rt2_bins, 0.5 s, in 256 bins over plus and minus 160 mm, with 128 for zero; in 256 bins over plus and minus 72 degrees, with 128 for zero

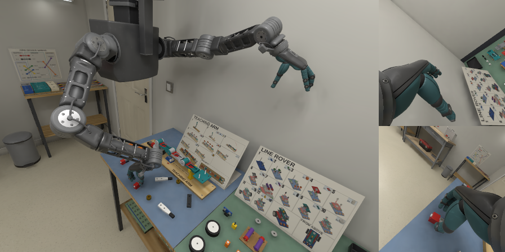R 264 -262 893, -1 1 -100, -100 1 1, 40, tips 15 20 124, 24 74 126, 6 74 126, -10 40 66. L 790 54 1452, 14 25 -96, -99 2 -14, 96, tips 15 12 123, 21 -106 124, 4 -106 125, -13 -107 122. Base. Camera 771 -719 1591, -40 78 -47, 86 50 10

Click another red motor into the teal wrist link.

0 135 164 156 128 128 128 150 128 128 128 128 128 128 128 128 128 128 128 128 128 128 128 128 128 128 0 128 128 128 128 128 128 128 128 128 128 128 128 128 128 128
